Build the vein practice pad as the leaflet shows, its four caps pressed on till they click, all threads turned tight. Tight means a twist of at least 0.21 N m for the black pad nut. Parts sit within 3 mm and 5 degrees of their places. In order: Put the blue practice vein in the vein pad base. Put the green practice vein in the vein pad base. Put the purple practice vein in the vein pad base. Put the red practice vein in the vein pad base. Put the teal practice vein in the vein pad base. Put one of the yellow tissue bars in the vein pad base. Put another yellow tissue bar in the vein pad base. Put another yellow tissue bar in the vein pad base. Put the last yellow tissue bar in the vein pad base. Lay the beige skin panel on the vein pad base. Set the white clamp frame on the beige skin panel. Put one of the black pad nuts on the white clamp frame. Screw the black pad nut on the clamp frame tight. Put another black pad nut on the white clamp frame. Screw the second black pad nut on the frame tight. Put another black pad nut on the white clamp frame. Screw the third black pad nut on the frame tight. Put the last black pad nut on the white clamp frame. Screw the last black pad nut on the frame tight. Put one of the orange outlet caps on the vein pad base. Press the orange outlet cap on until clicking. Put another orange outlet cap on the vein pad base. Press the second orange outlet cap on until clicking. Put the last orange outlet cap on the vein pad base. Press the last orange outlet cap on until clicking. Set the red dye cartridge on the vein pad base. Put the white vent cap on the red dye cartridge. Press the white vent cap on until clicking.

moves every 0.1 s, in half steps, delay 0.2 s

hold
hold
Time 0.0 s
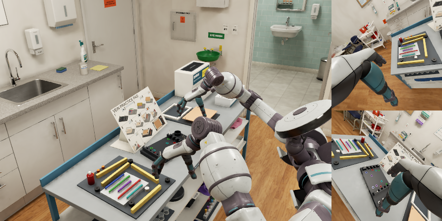C526 R534691628499600501401499516119t521486652i530630654m506630655e634700686 L505685483501600500599499484119t521514652i530370654m506370654e566680382

Li501500500m501500500
Li503500500m502500500
Li503500500m503500500
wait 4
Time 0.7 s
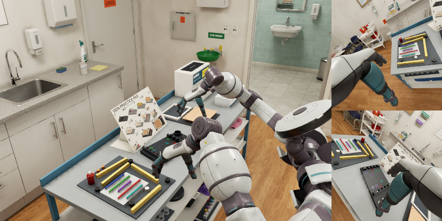C526 R534691628499600501401499516119t521486652i530630654m506630655e634700686 L505685483501600500599499484119t521514652i533371654m509370654e566680382

hold
R500496500 L500496500i501500500
R500490500e496498498 L502490500e493504505
R502480500e492494497 L502480500e487506509
R502470500e492486495 L502470500e485502511
R502462500e494474495 L500462498e489490511
R500452498e493466493 L500450500e489480513
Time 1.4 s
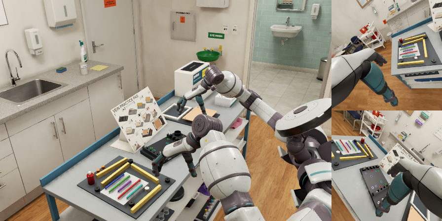C526 R534688628499600501401499516119t521486652i530630654m506630655e633699686 L506682483501600500599499484119t521514652i534371654m509370654e565681382

R502448500e491464493 L502448500e489476515
R500442500e491460493 L500444500e491472515
R500446500e495458493 L500448500e495468512
R500452500e498458496 L500452500500500502500e497466510
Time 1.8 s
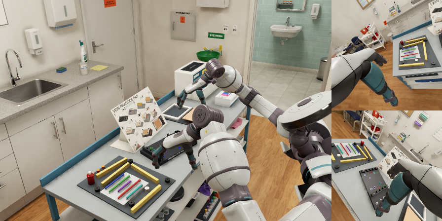C526 R534678628499600501401499516119t521486652i530630654m506630655e631693684 L506672483501600500599499484119t521514652i534371654m509370654e563677385

R500456500500500502500e500460496 L500454500e497468508
R500456500e500460496 L500454500e497468508
R500452500e498458496 L500454500e497464508
R500454500e498458496 L500456500e499464508
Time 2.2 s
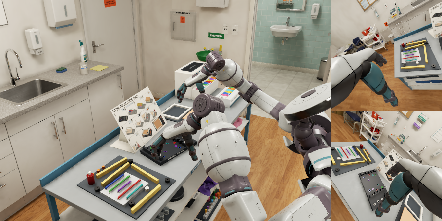C526 R534669628499600501401499516119t521486652i530630654m506630655e631685683 L506663483500600500599500484119t521514652i534371654m509370654e562671387

R500458500e498462496 L500458500e497468508
R500456500e498460496 L500454500e497466508
R500450500e498454496 L500450500e499462508
R500460500e500458496 L500460500e501468506
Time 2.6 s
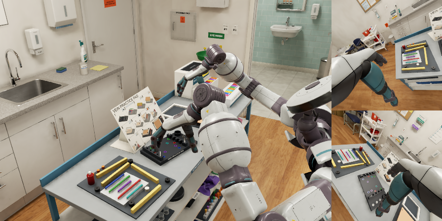C526 R534659628498600500401498516119t521486652i530630654m506630655e630677683 L506653483500600500599500484119t521514652i534371654m509370654e561664389

R500456500e500458496 L502458500e499466506
R500452500e502454496 L500452500e501460506
R502446500e504448496 L500446500e501456506
R502452500e506450497 L502450500e503458506
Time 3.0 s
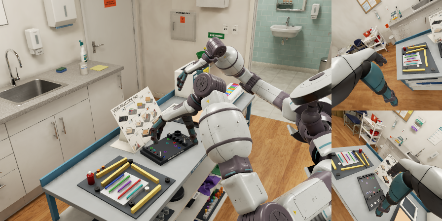C526 R534651627499600501401498516119t521486652i530630654m506630655e630668682 L506645483500600500599500484119t521514652i534371654m509370654e561657390

R502448500e504448496 L502450500e503456506
R500458500e506456497 L500456500e506462505
R500458500e506456497 L500458500e506462505
R500456500502500502500e508454497 L500456500e508462505
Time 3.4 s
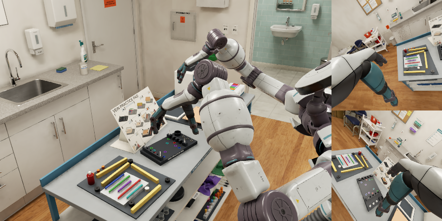C526 R534639628498600501401498516119t521486652i530630654m506630655e631658681 L506633483500600500599500484119t521514652i534371654m509370654e562648392

R500454500e510452495 L500456498e508460505
R502454498e510448495 L502454498e510460505
R500456500e510450495 L502456500e509460507
R500462500e510454495 L500462502e509466509
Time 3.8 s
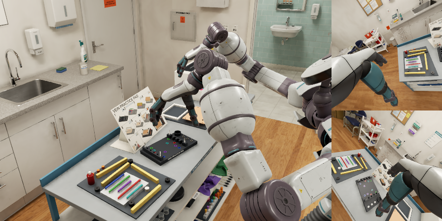C526 R534630628498600501401498516119t521486652i530630654m506630655e632648680 L506624483500600500599500484119t521514652i534371654m509370654e563640393

R498470502e513458493 L498468502e511470507
R498476502498500498500e519458494 L496476500e516472505
R496488502e516468495 L496488500e514484505
R496498500 L496500500500500498500e503500510
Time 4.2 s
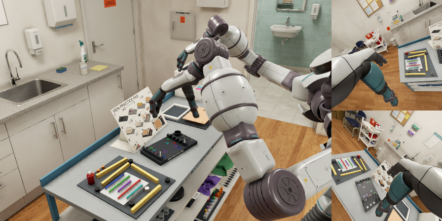C526 R534624627498600501401498516119t521486652i530630654m506630655e635639679 L506617483500600500599500484119t521514652i534371654m509370654e565633394

R496508500 L496510502e495512510
hold
R498496500500500500500
hold
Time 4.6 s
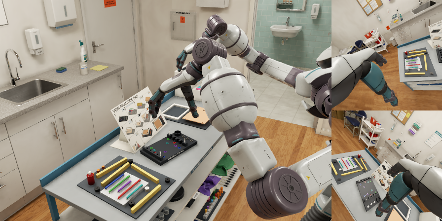C526 R534624628499600501401499516119t521486652i530630654m506630655e637635678 L505618483501600500599499484119t521514652i534371654m509370654e566632396

hold
hold
B500498499
R500498502 B501495497
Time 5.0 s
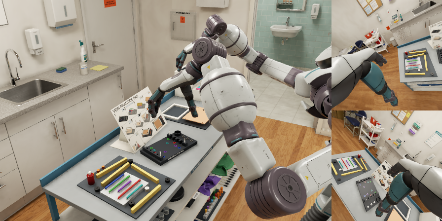C526 R534623627500600501401499516119t521486652i530630654m506630655e637635678 L506617483501600500599499484119t521514652i534371654m509370654e566632396

B503491495
B504488493
B505484491
B506481488
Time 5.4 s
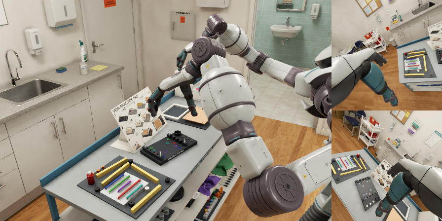C526 R534623631499600501401499517119t521486652i530630654m506630655e638635680 L505617487501600500599499483119t521514652i534371654m509370654e565632398

B507477486
B507474485
B508471484
B509469482
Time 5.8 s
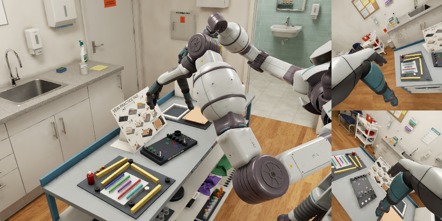C526 R537623644499600501402499520119t521486652i530630654m506630655e642635689 L503617502501600500598499480119t521514652i534371654m509370654e560632410

B510466480
B510464479
B511462478
B511461477
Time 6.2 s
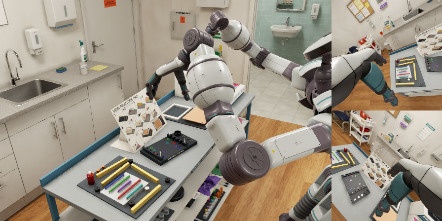C526 R543623665499600501403499525119t521486652i530630654m506630655e649635704 L501617524501600500597499475119t521514652i534371654m509370654e554632429

B512459476
B512458475
B512458475
B512458475
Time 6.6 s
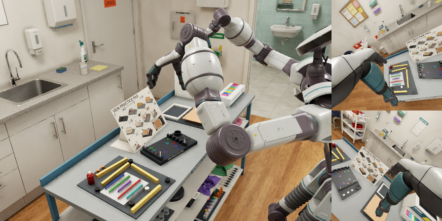C526 R551623691499600501405499532119t521486652i530630654m506630655e660635722 L501617553501600500595499468119t521514652i534371654m509370654e547632453

B512458476
B512458476
B511459476
B511460476
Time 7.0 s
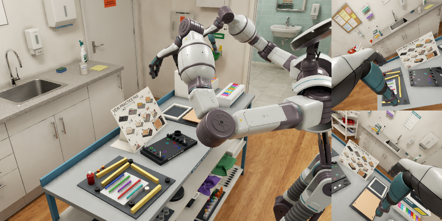C526 R562623717500600501408499538119t521486652i530630654m506630655e673635741 L502617583501600500592499462119t521514652i534371654m509370654e541632481

B511461477
B511463478
B510465480
B509467481
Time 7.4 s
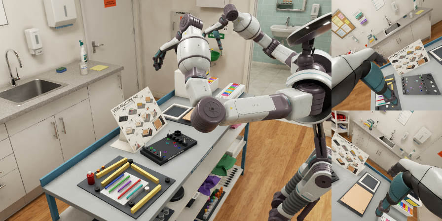C526 R574623741499600501410499544119t521486652i530630654m506630655e686635758 L505617612501600499590499456119t521514652i534371654m509370654e538632507

B508470483
B508473484
B507476486
B506479487
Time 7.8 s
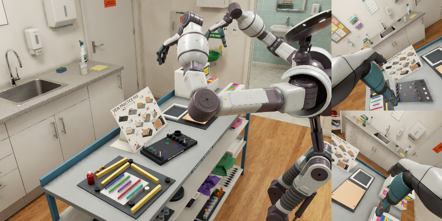C526 R585623760500600501413499549119t521486652i530630654m506630655e698635771 L509617634501600499587499451119t521514652i534371654m509370654e536632529

B505482490
B504486492
B503490494
B502493496
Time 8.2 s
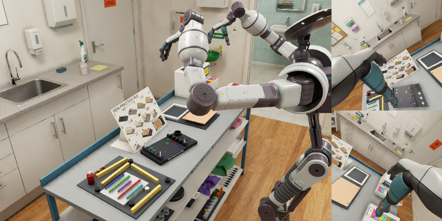C526 R592623772500600501414499552119t521486652i530630654m506630655e706635779 L512617649501600499586499448119t521514652i534371654m509370654e536632543

hold
hold
hold
hold
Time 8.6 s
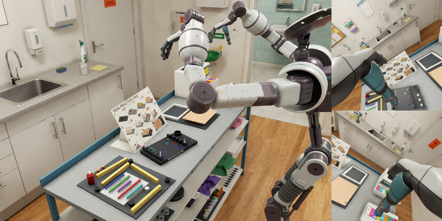C526 R595623775500600501415499553119t521486652i530630654m506630655e709635782 L514617653501600499585499448119t521514652i534371654m509370654e536632548

hold
hold
R500520498t500501500i500499500m500499500 L500482500t500499500i500504501m500501500e503478494
R499540492t500504501i500496501m500495500 L496470496t500496501i500508501m500505500e505456484
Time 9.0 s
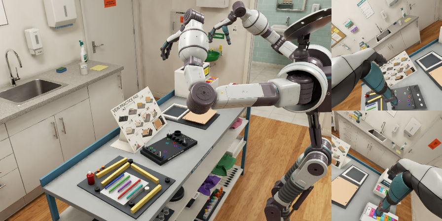C526 R594623775500600501415499553119t521486652i530630654m506630655e709635782 L513617652501600500585499448119t521514652i534371654m509370654e536632548

R497562486t500508501i500493501m500492500 L487484483t500493501i500510501m500508500e512454459
R498574482t500508501i500493501m500490500 L477520470t500490501i500510500m500510500e515482443
R494588477t500506500i500495500m500495500 L466544457500502500500t500489501i500510500m500511500e515514439
R492596475t500504500i500496500m500496500 L458552450t500489500i500510500m500511500e517530439
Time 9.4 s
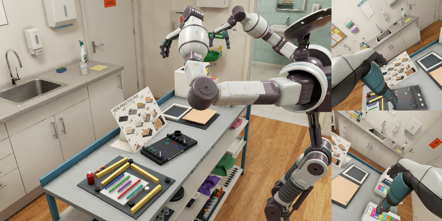C526 R594632773500600501415499553110t522493653i530623655m506624654e712637782 L512614650501600499585499448109t522508653i534381655m509376654e537626545

R492606475t500505501 L454562448t500490500i500510500m500511500e520536437
R494606475t500501500i500500499m500499500 L452564448t500489500i500510500m500511500e522534434
R496606476i500499500 L455568446t499489500i500511500m500511500
R496606476 L455566444t500490500i500511500m500511500
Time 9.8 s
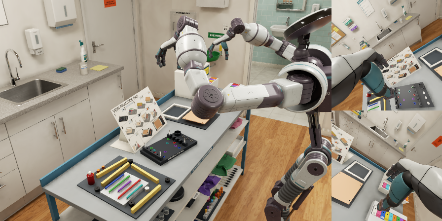C526 R592651768500600501415499552099t522499654i530618655m506619654e717644782 L504625641501600499585499447082t522494653i534394655m509390654e541630532

R494602475500500500500 L455562444t500491500i500511500m500510500
R494606475 L455566444500502500500t500491500i500511500m500510500e527536448
R494608475 L453568446t500491500i500511500m500511500
R494606475500502500500i500501500 L453568446t500490500i500511500m500511500
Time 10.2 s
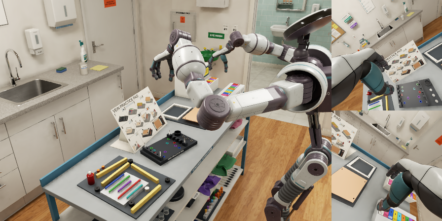C526 R592670764500600501415499552100t522498653i530618655m506619654e721650781 L496636631501600499585499447059t522483653i534406655m509403655e545636520

R494606475 L453566446t500490500i500507500m500511500
R494604475 L455566444500502502500t500489500i500507500m500511500
R494604477 L455566444t500489500m500505500
R494600477 L455566446t500495500m500504500
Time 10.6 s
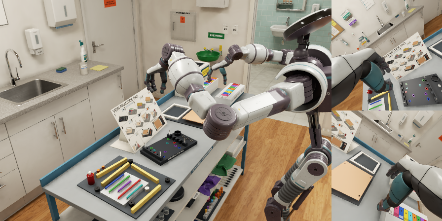C526 R590694758500600501415500553100t522498653i530619655m506619654e723657779 L485652618501600499584499446031t522470654i534420655m509418655e551642511

R496592480 L455568446t500496500
R497578486 L455566446t500497499i500502499m500503499
R499562490 L453566444500500500500i500500499m500501500
R500546496 L455566444500502500500t500499500e520502474
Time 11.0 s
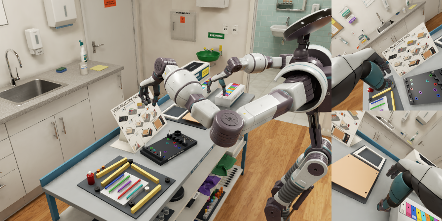C526 R589714754500600501415500553100t522498653i530619655m506619654e722665778 L476665607501600499583499445018t522462654i534423655m509423655e556645503

R500526498e498502500 L455566446i500499500m500499500e520500478
L455566446
L455566446
L455568444
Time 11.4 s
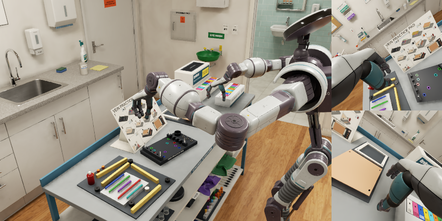C526 R589722753500600501415499553100t522498653i530619655m506619654e722668777 L467678596501600499583499444016t522460653i534424654m509424654e560646497

L455566446500502502500
R498500500 L453566444
L455566446
L455568444
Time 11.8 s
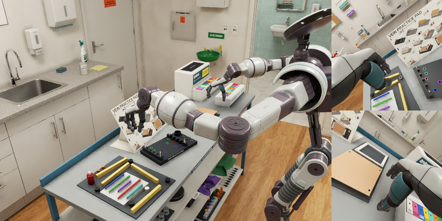C526 R589722753500600501415499553100t522498653i530619655m506619654e722668777 L457692585501600499582499443017t522460653i534424654m509424654e562648495

L455568446
L455566446
L455566446500502500500
L455566444
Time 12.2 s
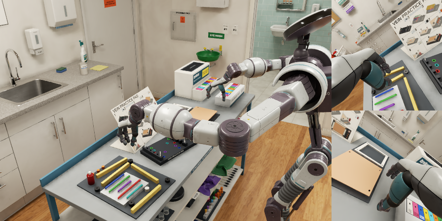C526 R589722753500600501415499553100t522498653i530619655m506619654e722668777 L448705574501600500582499443017t522460653i534424654m509424654e563652495

L455566446e488518519
L454566448498500502500
L458562450
L462560452
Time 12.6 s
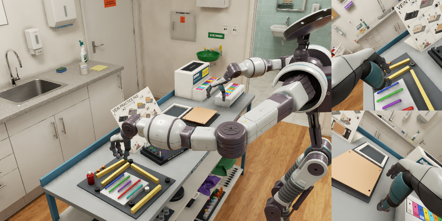C526 R589722753500600501415499553100t522498653i530619655m506619654e722668777 L439719563501600500582499442017t522460653i534424654m509424654e561656499

L467552459
L473548467500502500500
L482542478
L491536489
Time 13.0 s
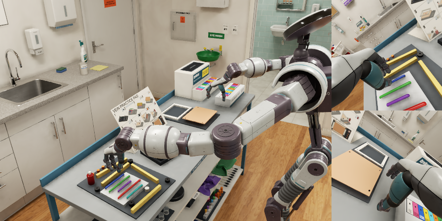C526 R589722753500600501415499553100t522498653i530619655m506619654e722668777 L431730554501600499581499442017t522460653i534424654m509424654e558661504

L498524496
L500510500
hold
hold
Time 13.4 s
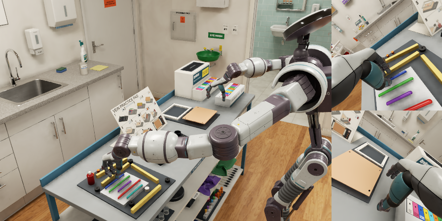C526 R589722753500600501415499553100t522498653i530619655m506619654e722668777 L429736552501600499581499441017t522460653i534424654m509424654e556665508

hold
L500512502
L500522502
L498528504
R500500500 L498526504500498502500
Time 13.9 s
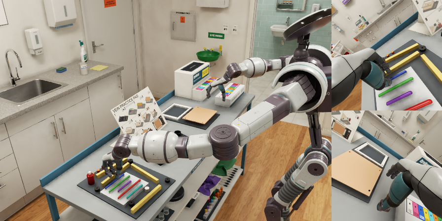C526 R589722753500600501415499553100t522498653i530619655m506619654e722668777 L429736552501600499581499441017t522460653i534424654m509424654e556665508

L498522504
L500520500
L500516500
L502516500
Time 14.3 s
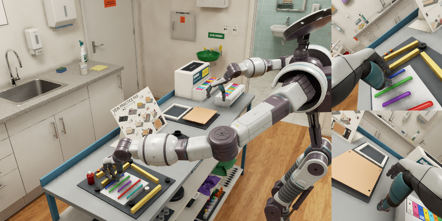C526 R589722753500600501415499553100t522498653i530619655m506619654e722668777 L429742553500600499582499442017t522460653i534424654m509424654e556668510

L500510500
hold
hold
Lt499497499m500501500
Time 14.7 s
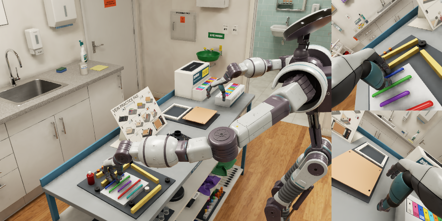C526 R589722753500600501415499553100t522498653i530619655m506619654e722668777 L429745553500600499582500442016t522460653i534424654m509424654e556669511

Lt499494499i500504500m500504500
Lt500495500
Li500504500m500505500
Lt500497500i500504500m500505500
Lt500495500i500504500m500505500
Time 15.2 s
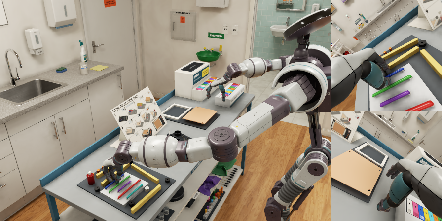C526 R589722753500600501415499553100t522498653i530619655m506619654e722668777 L429745553500600499582500442009t521456653i534426654m509427654e556669511

Lt500500499i500505500m500499500
Lt500497499i499500500m500502499
Lt501491497i499502499m500504498
Lt502486496i499504498m500506497
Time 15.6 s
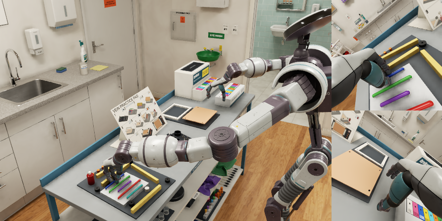C526 R589722753500600501415499553100t522498653i530619655m506619654e722668777 L429745553500600499581500442006t521456654i534430655m509429655e556669511

Lt502486496i499505498
Li499506498m499506497
hold
Lt501488496
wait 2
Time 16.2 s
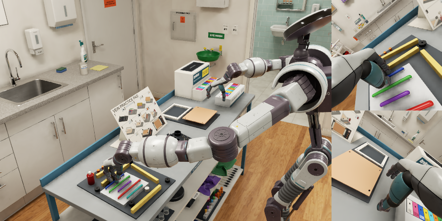C526 R589722753500600501415499553100t522498653i530619655m506619654e722668777 L429745553500600499581500442004t521454653i534430655m509430654e556669511

L500484500
L500464500e499478490
L502438502500502500500e501468484
L508424505500504500500e504466478
L519412516500506500500e509464469
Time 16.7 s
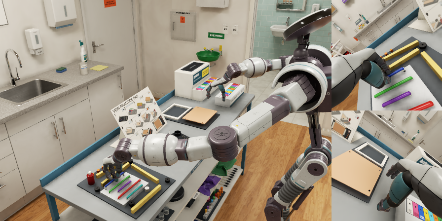C526 R589722753500600501415499553100t522498653i530619655m506619654e722668777 L429741553500600499581500442004t521454653i534430655m509430654e556667510

L534408529e516458459
L552418549500504500500
L571440562500504498500
L584470574500506498500
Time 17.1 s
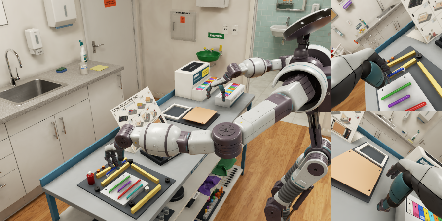C526 R589722753500600501415499553100t522498653i530619655m506619654e722668777 L434723557500600499580500440004t521454653i534430655m509430654e558660503

L586484576502506498500
L588496578502506498500
L588500578
L589502580500504498500
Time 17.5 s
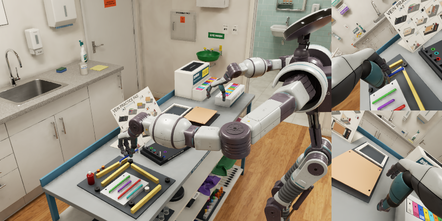C526 R589722753500600501415499553100t522498653i530619655m506619654e722668777 L450717571500600499577499437004t521454653i534430655m509430654e564654495

L591500580500506498500
L589500580502506498500e507490491
L590500578502506498500
L588500578500506498500
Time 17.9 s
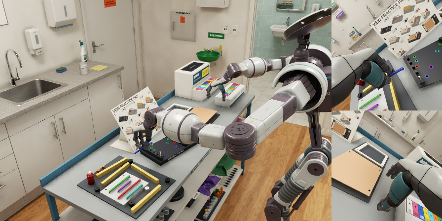C526 R589722753500600501415499553100t522498653i530619655m506619654e722668777 L468717587500600498575499434004t521454653i534430655m509430654e567652490

L590502578500506498500
L588508578
L586518576500504498500
L578540569500506498500
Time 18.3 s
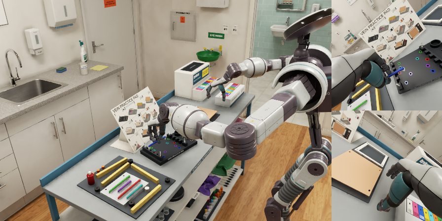C526 R589722753500600501415499553100t522498653i530619655m506619654e722668777 L486717603500600499573499432004t521454653i534430655m509430654e568652490

L567562560500506498500
L546578542500506498500e490528517
L526580524
L509568509502504500500
